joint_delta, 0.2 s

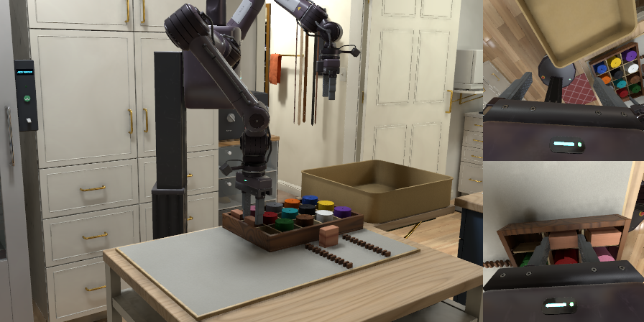R joints 46 114 -99 123 -39 -10 60, 169 -469 69, -1 0 -100, -54 84 0, 49. L joints 151 -8 -134 96 -27 54 -159, 440 -55 373, 0 0 -100, 0 -100 0, 110. Torso joints 886. Base. Camera 108 -1868 523, 2 98 -21, 100 -2 1

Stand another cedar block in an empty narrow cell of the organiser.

R500498500498500501500514 L499499500498500501500500 B500500500
